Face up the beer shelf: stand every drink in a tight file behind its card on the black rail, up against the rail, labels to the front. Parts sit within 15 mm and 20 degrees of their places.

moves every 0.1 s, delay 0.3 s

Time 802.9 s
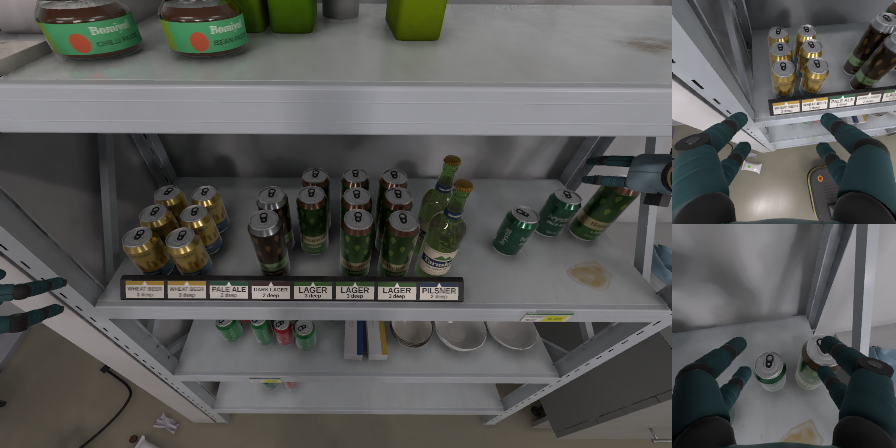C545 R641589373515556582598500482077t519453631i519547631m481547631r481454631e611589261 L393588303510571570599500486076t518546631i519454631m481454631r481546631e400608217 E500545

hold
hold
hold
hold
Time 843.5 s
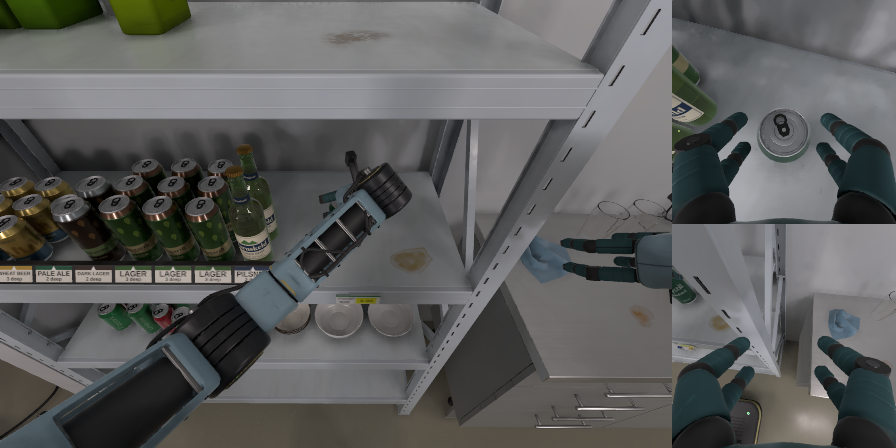C545 R599589322491571570599500513069t519457631i519543631m481543631r481458631e599609235 L504613377475570567594501534076t518546631i519454631m481454631r481546631e463590287 E500545

hold
L499499498
hold
hold
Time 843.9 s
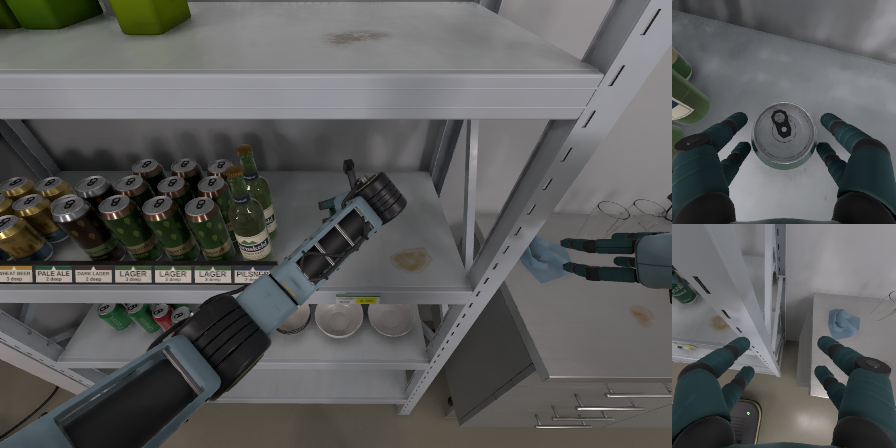C545 R599589322491571570599500513069t519457631i519543631m481543631r481458631e599609235 L503617377476571566594500534076t518546631i519454631m481454631r481546631e463591287 E500545

hold
L497499499
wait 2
L498499498
L498499498
hold
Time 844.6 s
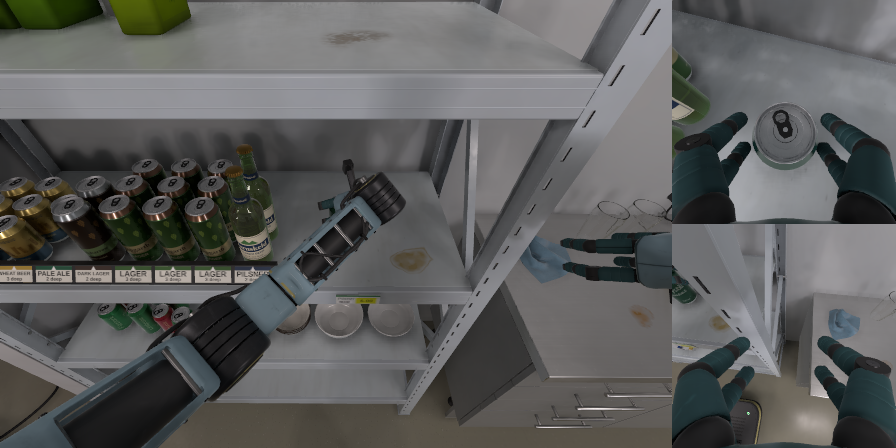C545 R599589322491571570599500513069t519457631i519543631m481543631r481458631e599609235 L503617377476571566594500534076t518546631i519454631m481454631r481546631e463591287 E500545

hold
Lt500492500i500510500m500509500r500490500
Lt500489500i500512500m500512500r500488500
Lt500489500i500512500m500512500r500488500
Lt500500499i500502500m500501500r500498500
Lt500496499i500509499m500509499r500490499
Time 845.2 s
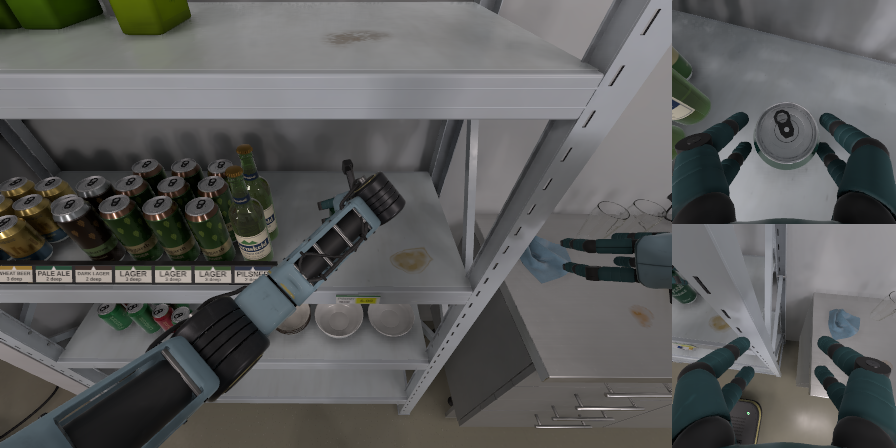C545 R599589322491571570599500513069t519457631i519543631m481543631r481458631e599609235 L503617377476571566594500534069t518543632i519458631m481457631r481542631e463592287 E500545

Lt500490498i500519497m500519497r500480497
Lt500486498i500524495m500524495r500476495
L499496499r500476495
L499494499500500499500
L499491499499500499500i500521496m500521496
L499491498
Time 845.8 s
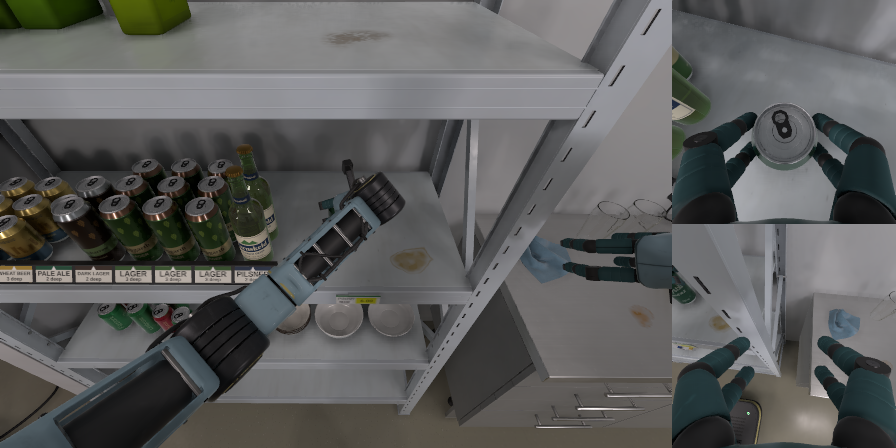C545 R599589322491571570599500513069t519457631i519543631m481543631r481458631e599609235 L503617377476571566594500534055t518536631i519465631m481464631r481536631e463591287 E500545

hold
hold
L499497498
hold
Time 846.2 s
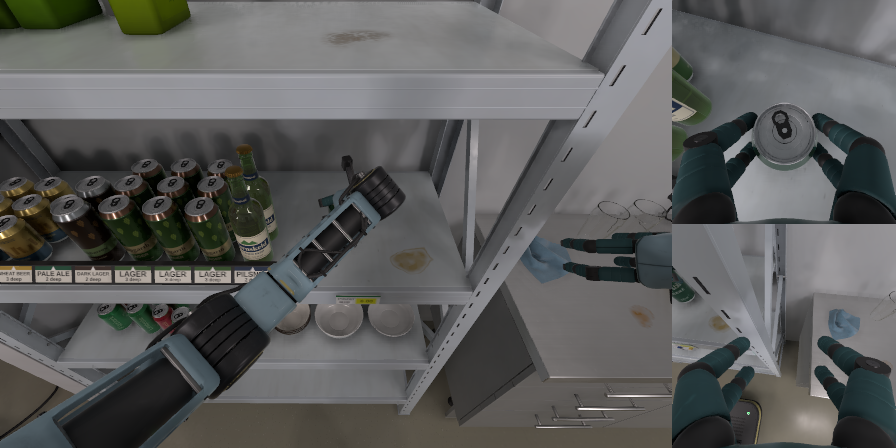C545 R599589321491571570599500513069t519457631i519543631m481543631r481458631e599609234 L503615377477572566594500534054t518536631i519465631m481464631r481536631e463591287 E500545

hold
L492498491500501500500
L485498484500503500500e480517496
L480499480500503500500
L478499479500503500500
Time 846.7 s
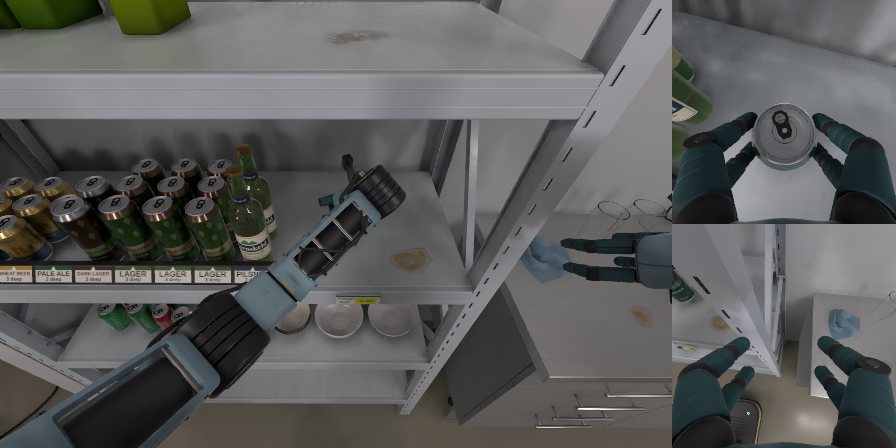C545 R599589321491571570599500513069t519457631i519543631m481543631r481458631e599609234 L503615377477572566594500534054t518536631i519465631m481464631r481536631e463590287 E500545

L474499474500503500500
L468497468500504500500
L463490463500504500500
L460482461500504500500
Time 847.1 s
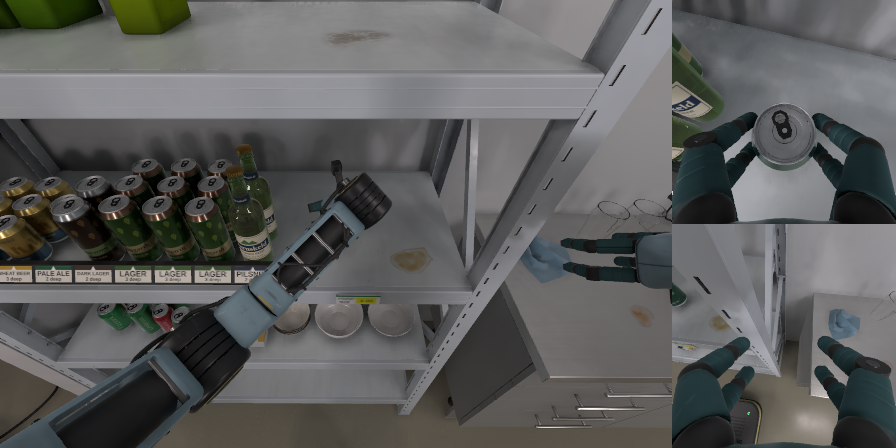C545 R599589321491571570599500513069t519457631i519543631m481543631r481458631e599609235 L497615371479572566595500530054t518536631i519465631m481464631r481536631e456597285 E500545

L460476460500504501500e464515485
L459476460500504501500e464512486
L457483460500504501500e462512482
L455491459499504501500e460513476
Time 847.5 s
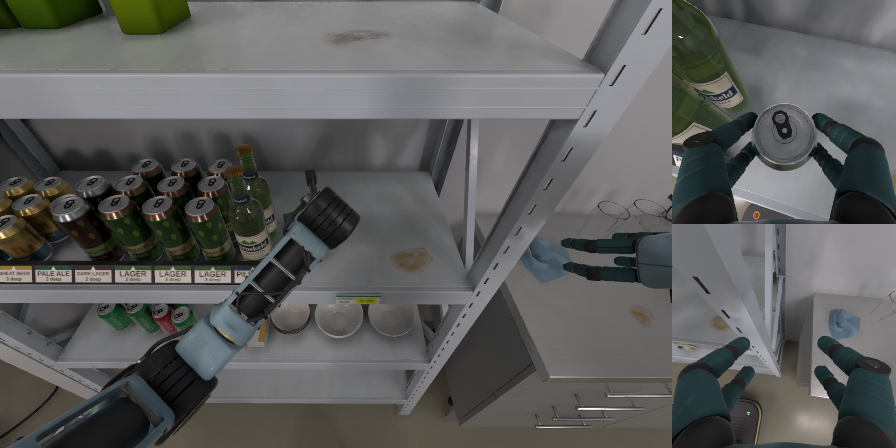C545 R599589321491571570599500513069t519457631i519543631m481543631r481458631e599609235 L485611360483572568597499525054t518536631i519465631m481464631r481536631e444606279 E500545

L451496461499504501500e457511470
L447498464499504501500e454508466
L442499471500504501500e452504464
L438499479500504501500e451500463
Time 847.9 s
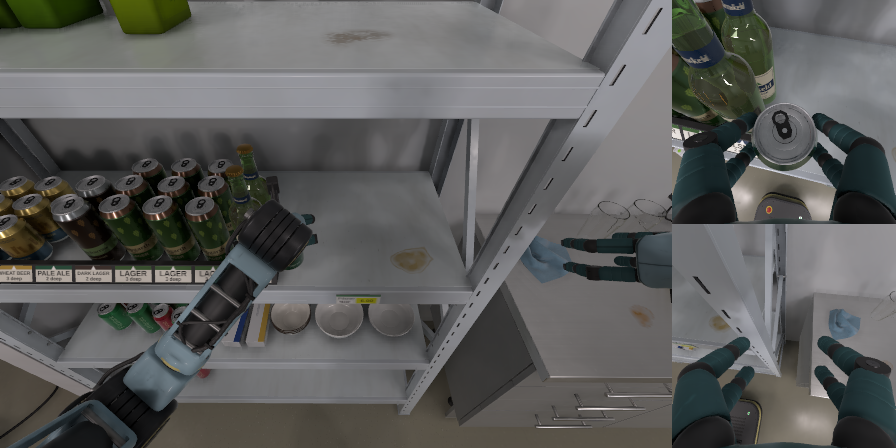C545 R599589322491571570599500513069t519457631i519543631m481543631r481458631e599609235 L472606346487571569598499519054t518536631i519465631m481464631r481536631e431611272 E500545

L436499487500505500500e453495462
L435498493500505500500e456491462
L435498496500505501500e460488462
L435498497500504501500e466487463
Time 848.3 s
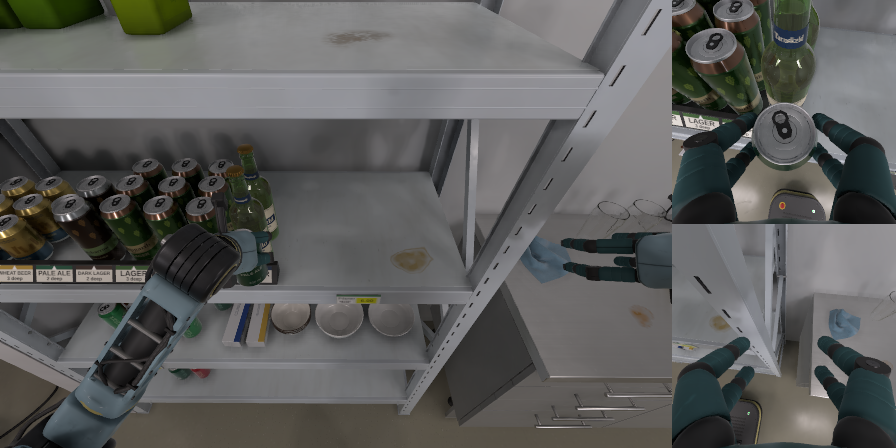C545 R600589322491571570599500513069t519457631i519543631m481543631r481458631e599609235 L455606338490572569599499514054t518536631i519465631m481464631r481536631e415613260 E500545

L435498497500504501500e471487465
L436498497500504501500e477488467
L436498498500504501500e482489471
L436498498501504501500e486490475
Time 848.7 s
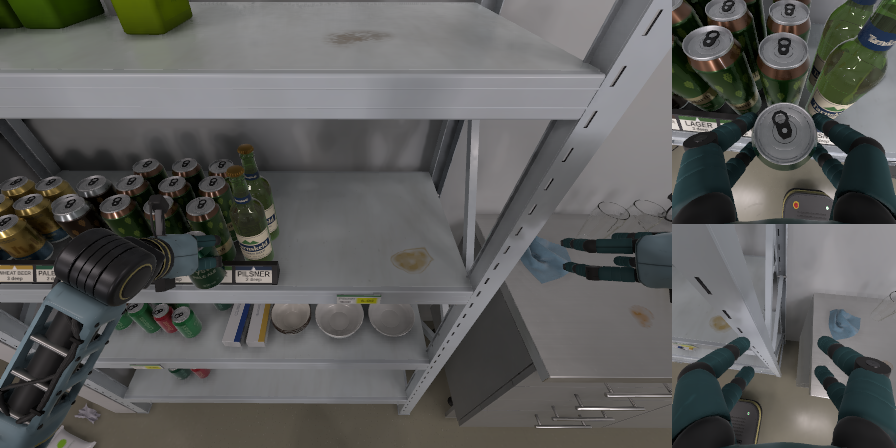C545 R600589322491571570599500513069t519457631i519543631m481543631r481458631e599609235 L431606337496572569600499507054t518536631i519465631m481464631r481536631e401610246 E500545

L436498498501504501500e489491480
L436498498501504501500e491491485
L436498498500504501500
L436498498500504501500
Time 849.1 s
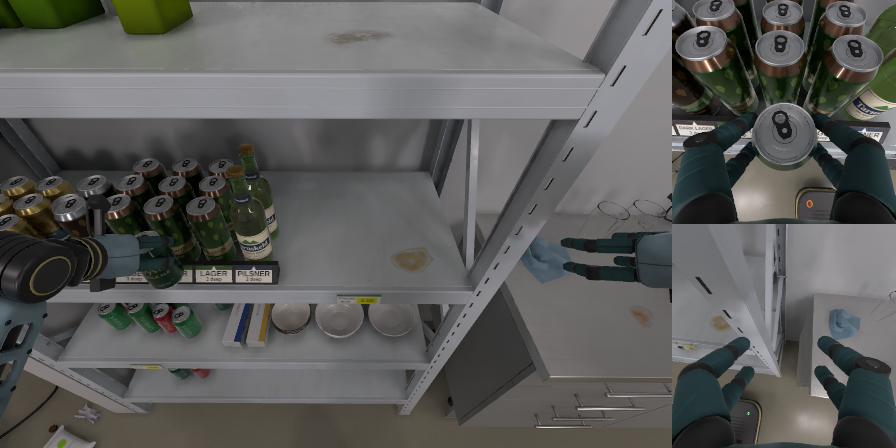C545 R600589322491571570599500513069t519457631i519543631m481543631r481458631e600609235 L409606337499572569600499502054t518536631i519465631m481464631r481536631e395606236 E500545

L436498499500504500500
L436498499500504500500
L437498500500504501500
L437498502501504501500
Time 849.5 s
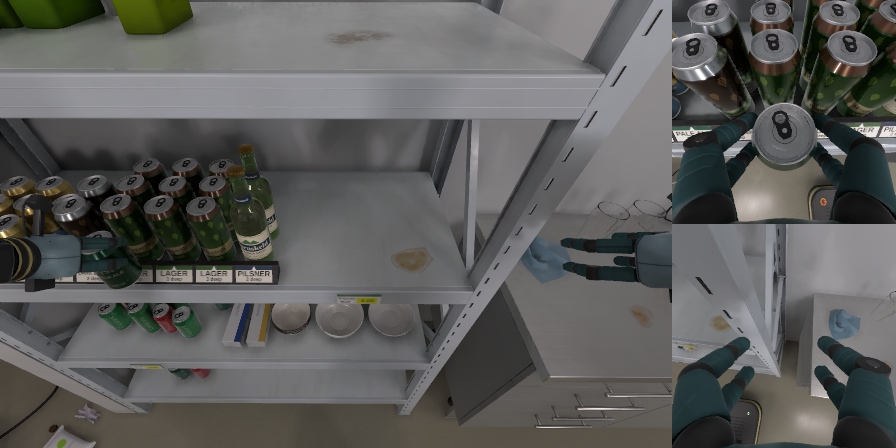C545 R600589322491571570599500513069t519457631i519543631m481543631r481458631e600609235 L388606337503572569600500496054t518536631i519465631m481464631r481536631e392603232 E500545

L439498508501504501500
L441498515501504501500
L446498526500504501500
L453498535500504501500
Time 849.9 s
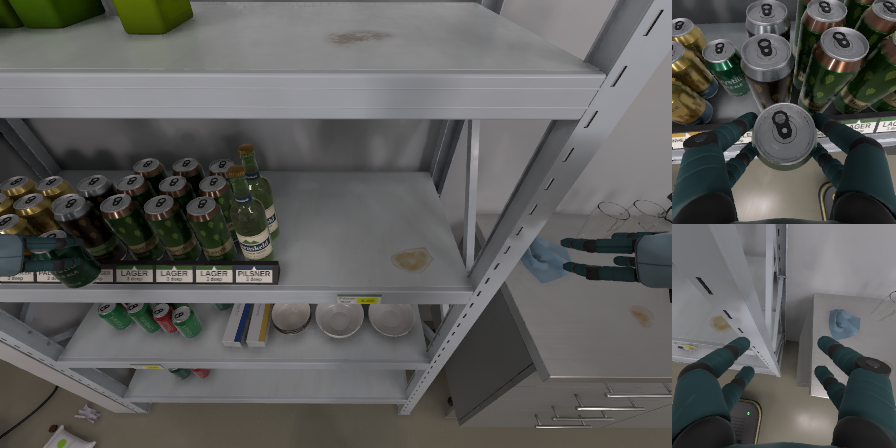C545 R600589322491571570599500513069t519457631i519543631m481543631r481458631e600609235 L366606338508572569599499490054t518536631i519465631m481464631r481536631e388599234 E500545

L464497541500503501500
L475497542500502501500
L486498534
L495500524
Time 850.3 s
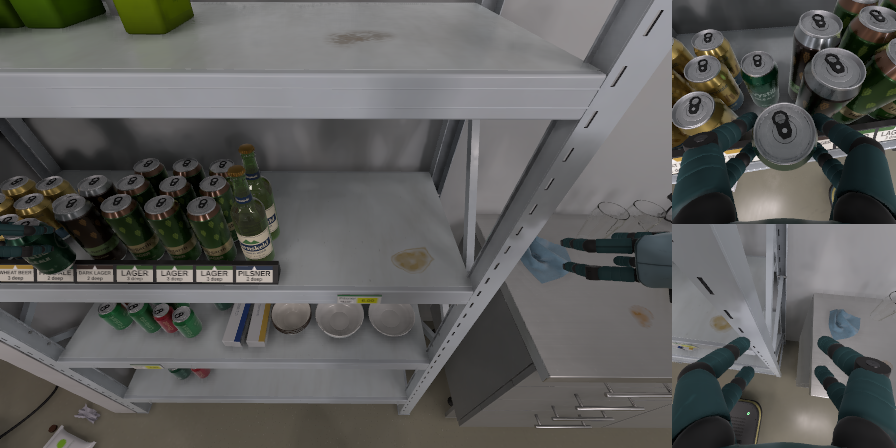C545 R600589322491571570599500513069t519457631i519543631m481543631r481458631e600609235 L349607348512572569599499484054t518536631i519465631m481464631r481536631e382589246 E500545

L500507512500500502500
L502514505
L502520500
L502521498
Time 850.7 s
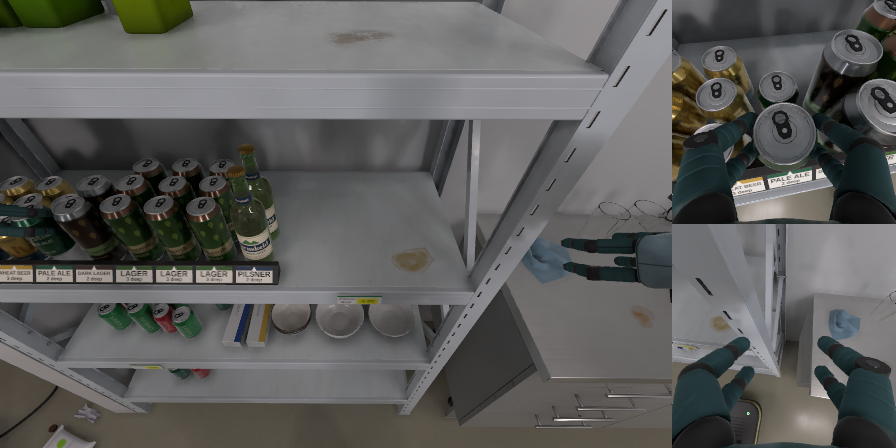C545 R600589321491571570599500513069t519457631i519543631m481543631r481458631e600609234 L343607359513572568598499482054t518536631i519465631m481464631r481536631e383580261 E500545

L502519497
L502515497
hold
hold
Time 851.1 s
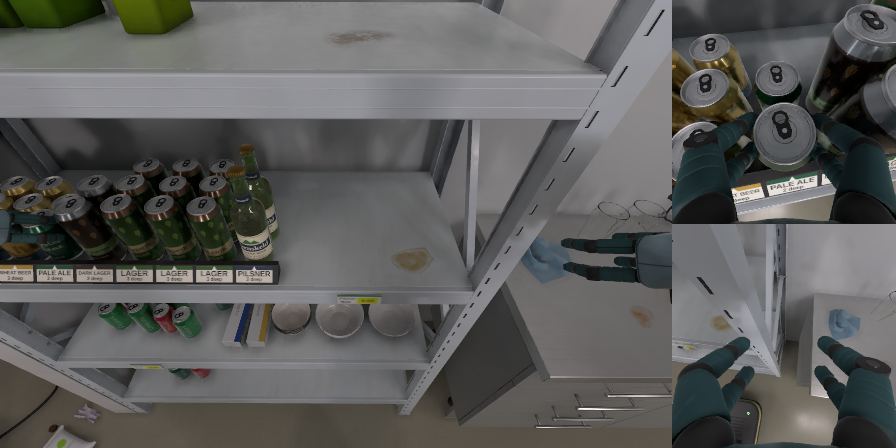C545 R600589322491571570599500513069t519457631i519543631m481543631r481458631e600609235 L343614360513572568598500482054t518536631i519465631m481464631r481536631e384582263 E500545

hold
hold
hold
L501500499t500494500i500511499m500511499r500488499
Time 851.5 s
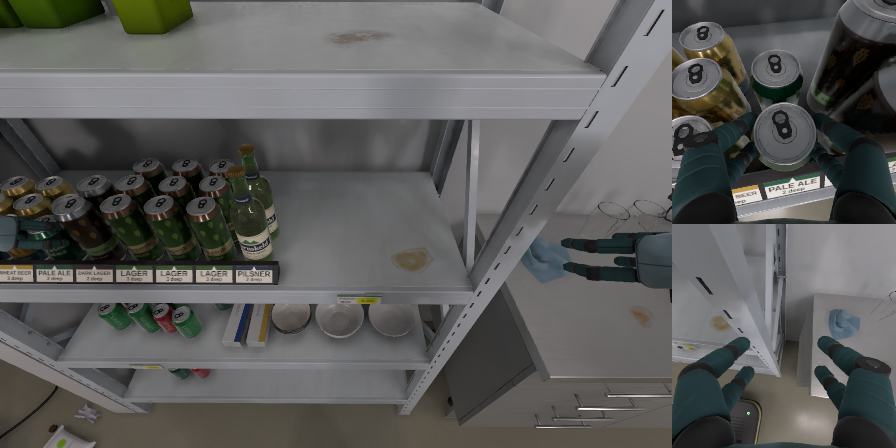C545 R600589322491571570599500513069t519457631i519543631m481543631r481458631e600609235 L343617360513572568598500482054t518536631i519465631m481464631r481536631e385583263 E500545

L501499499t499500500i500499500m500499500r500499500
Lt500502500i500498500m500498500r500502500
L501498499t500504500i500496500m500496500r500504500
Lt500506500i500493500m500495500r500506500
L500497498m500495500r500506500
L499492497t500503500i500496500m500497500r500503500
L499485495501500500500
L499475494m500498500
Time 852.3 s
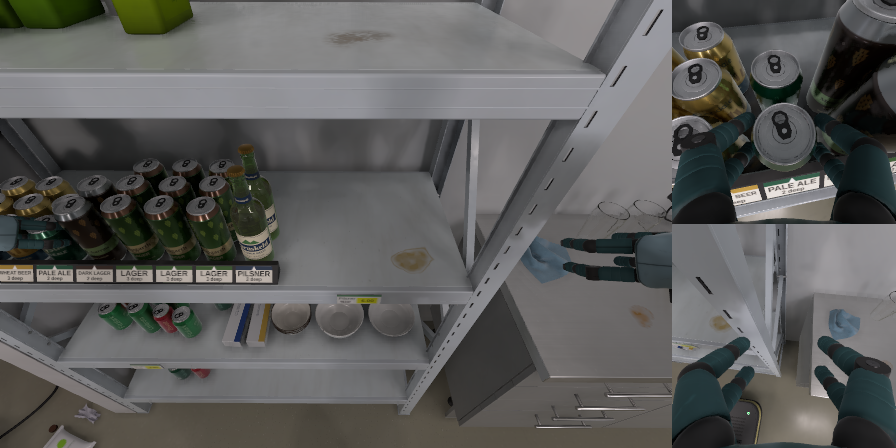C545 R600589322491571570599500513069t519457631i519543631m481543631r481458631e600609235 L343617360513572568598500482063t518540631i519461631m481460631r481540631e385583263 E500545

L499466492m500497500
L500458490m500498500
L503453486501500500500
L511453480m500501500
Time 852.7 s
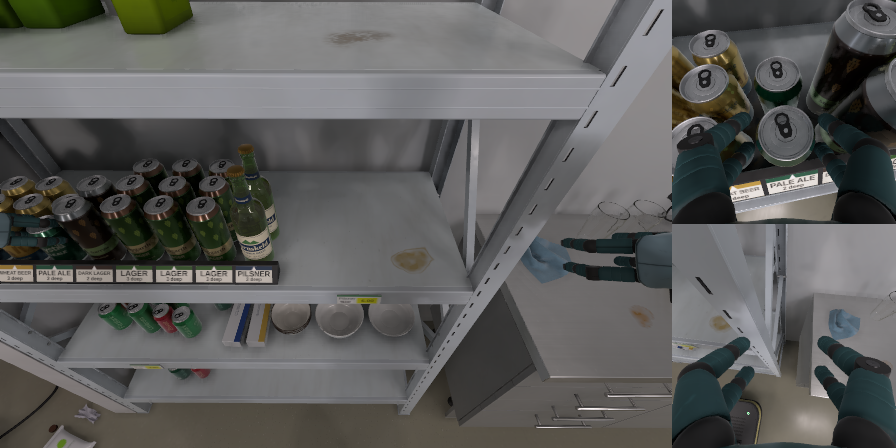C545 R600589322491571570599500513069t519457631i519543631m481543631r481458631e600609235 L343613359512572569598500482069t518543631i519458631m481458631r481543631e384582262 E500545

L521456474501500499500
L534465469
L545475466
L554486466
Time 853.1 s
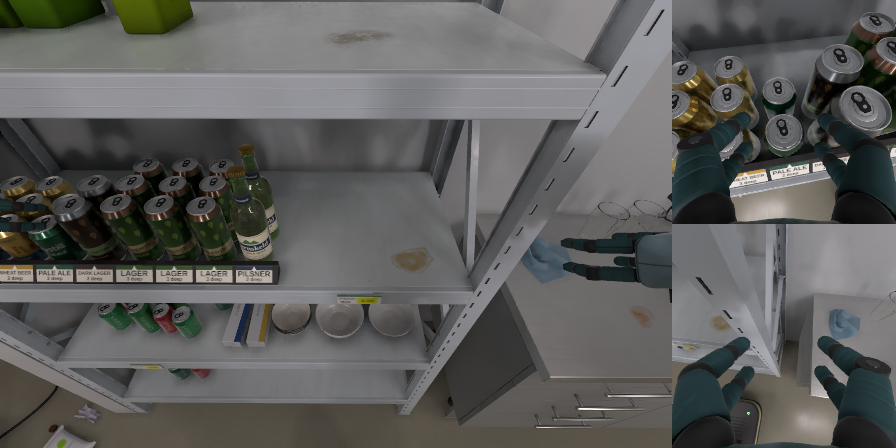C545 R600589322491571570599500513069t519457631i519543631m481543631r481458631e600609235 L343601356512571569598500483069t518543631i519458631m481457631r481543631e381580257 E500545

L558494467500500500500
L560499467
L561500467500499499500
L561500467e516524476
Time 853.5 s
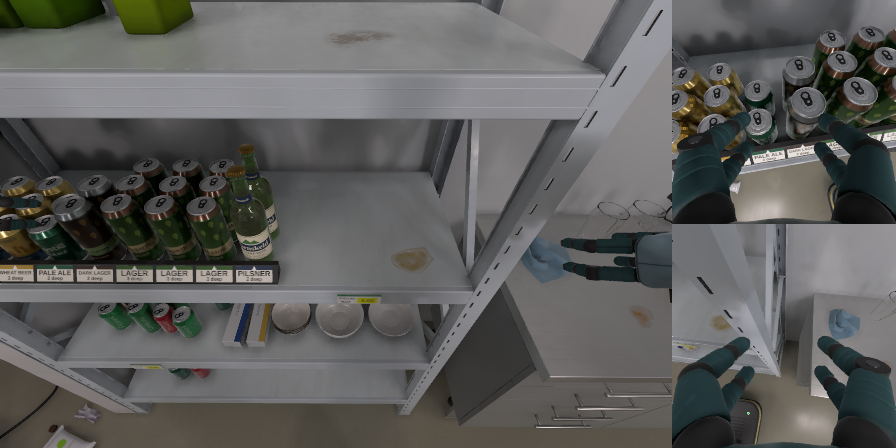C545 R600589322491571570599500513069t519457631i519543631m481543631r481458631e600609235 L356589345512571570599500483069t518543631i519458631m481457631r481543631e380585246 E500545

L560500468
L558500470499500499500
L553500472
L543501478
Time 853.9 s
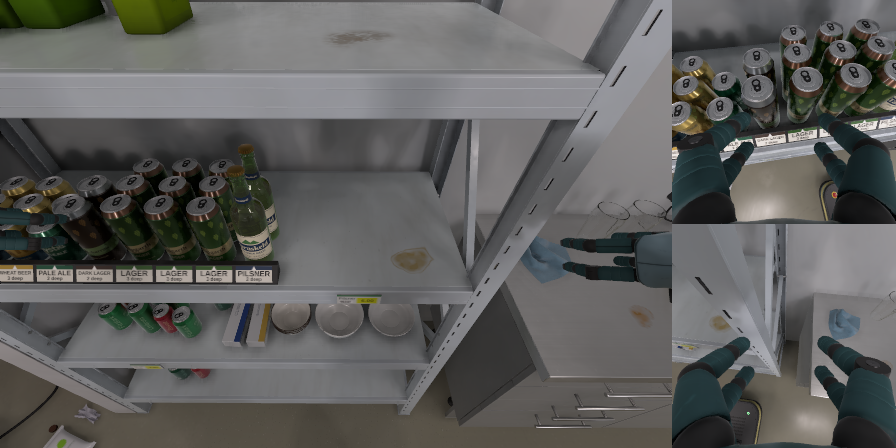C545 R600589322491571570599500513069t519457631i519543631m481543631r481458631e600609235 L376589334510570571599501485069t518543631i519458631m481457631r481543631e385596236 E500545

L532501484
L519500490
hold
hold
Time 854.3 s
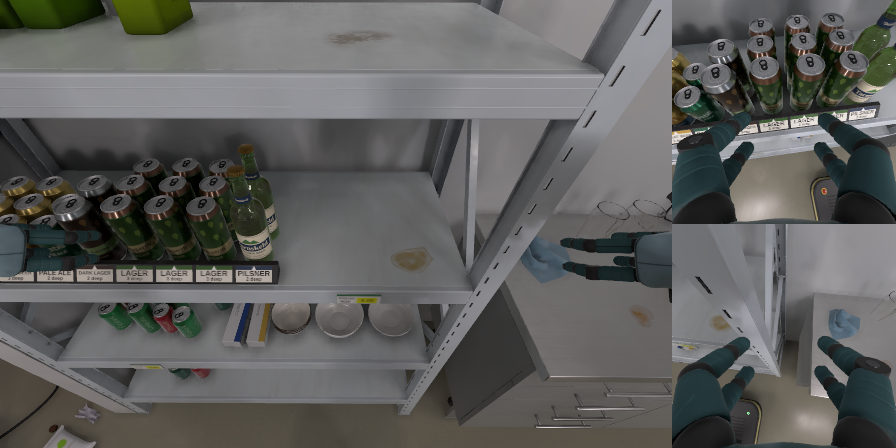C545 R600589322491571570599500513069t519457631i519543631m481543631r481458631e600609236 L394589325510570570599501486069t518543631i519458631m481457631r481543631e390602230 E500545

hold
hold
hold
hold
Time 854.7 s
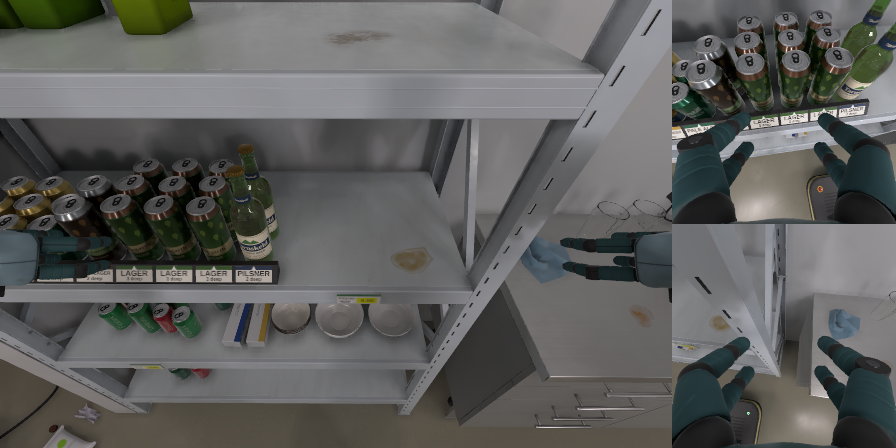C545 R600589322491571570599500513069t519457631i519543631m481543631r481458631e600609235 L399589323510571570599500485069t518543631i519458631m481457631r481543631e391603229 E500545

L501500499
hold
hold
hold
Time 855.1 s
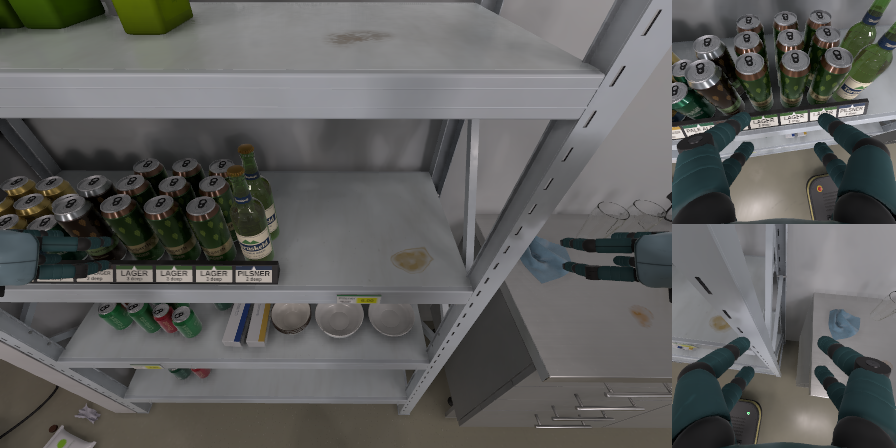C545 R600589322491571570599500513069t519457631i519543631m481543631r481458631e600609235 L399589323511571570599500485069t518543631i519458631m481457631r481543631e391603229 E500545

hold
hold
hold
hold
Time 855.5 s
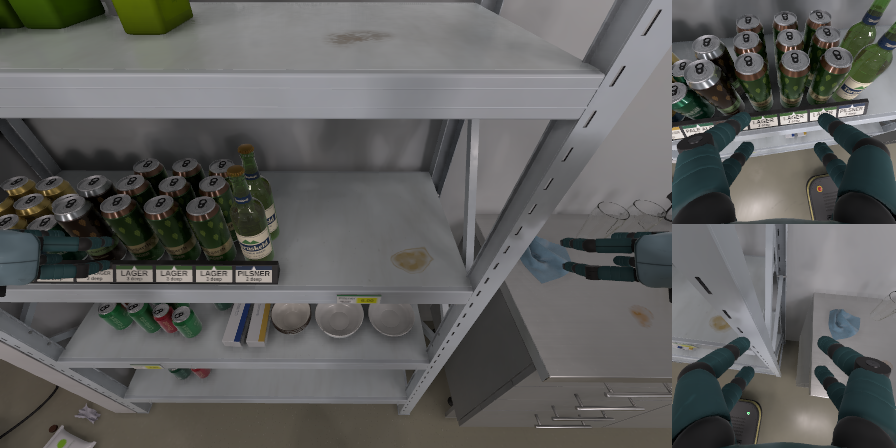C545 R600589322491571570599500513069t519457631i519543631m481543631r481458631e600609235 L399589323511571570599500485069t518543631i519458631m481457631r481543631e391603229 E500545

done
